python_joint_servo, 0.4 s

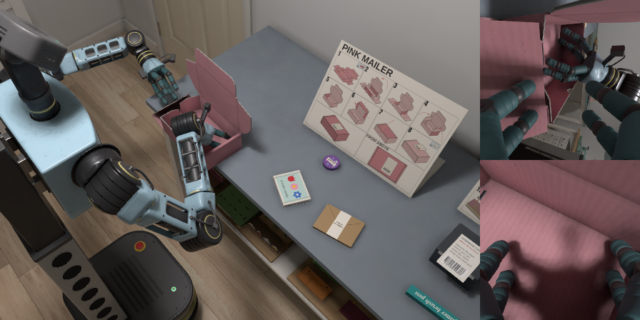R joints 26 25 -52 117 20 -83 124, 458 -28 826, 48 23 -85, 44 -90 0, 104, tips 19 -60 131, 19 60 131, -19 60 131, -19 -61 131. L joints 22 49 -27 92 120 -78 97, 442 154 901, -8 -93 -36, -4 -36 93, 51, tips 18 34 132, 19 -33 131, -19 -33 131, -19 33 131. Torso joints 666. Base. Camera -56 -857 1981, 36 48 -80, 76 -65 -4
right.servo_j([0.458, 0.438, -0.915, 2.039, 0.349, -1.451, 2.161])
right.gripper.move(0.104)
right.move_thumb(0.019, -0.060, 0.131)
right.move_index(0.019, 0.060, 0.131)
right.move_middle(-0.019, 0.060, 0.131)
right.move_ring(-0.019, -0.061, 0.131)
left.servo_j([0.376, 0.853, -0.463, 1.604, 2.099, -1.361, 1.688])
left.gripper.move(0.051)
left.move_thumb(0.018, 0.034, 0.132)
left.move_index(0.019, -0.033, 0.131)
left.move_middle(-0.019, -0.033, 0.131)
left.move_ring(-0.019, 0.033, 0.131)
torso.move(0.666)
base.move(0.000, 0.000, 0.000)

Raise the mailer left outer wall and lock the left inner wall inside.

right.servo_j([0.452, 0.439, -0.920, 2.027, 0.343, -1.436, 2.161])
right.move_index(0.019, 0.060, 0.132)
right.move_middle(-0.019, 0.059, 0.132)
right.move_ring(-0.019, -0.061, 0.132)
left.servo_j([0.302, 0.926, -0.446, 1.774, 1.989, -1.144, 1.810])
left.gripper.move(0.053)
left.move_thumb(0.018, 0.034, 0.131)
left.move_index(0.019, -0.035, 0.131)
